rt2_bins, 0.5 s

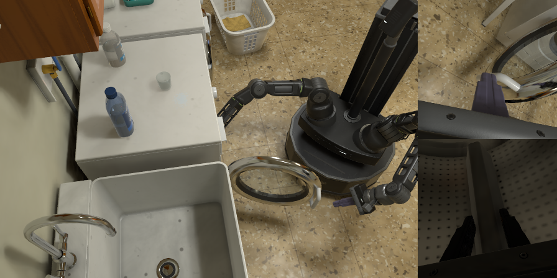R 752 -578 299, 83 -17 -53, -53 -53 -66, 40. L 561 158 566, 23 -57 -79, -47 -78 42, 0. Camera 1305 113 2002, -40 -34 -85, -60 80 -4

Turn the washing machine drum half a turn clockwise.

0 150 150 171 181 77 120 165 128 128 128 128 128 128 255
